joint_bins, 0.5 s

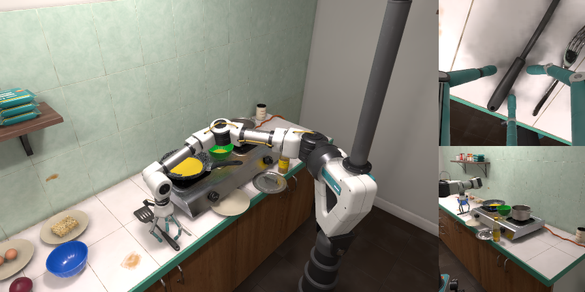R joints 91 40 -105 69 -85 75 -1, 635 -233 22, 0 0 -100, -87 -49 0, 57, tips 0 -35 199, 30 17 199, -30 18 199. Torso joints 376. Base. Camera 577 669 1040, -16 -83 -54, -98 20 -1

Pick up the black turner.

127 128 128 127 128 127 128 73 128 132 128 125 126 128 131 126 128 128 128 128 128
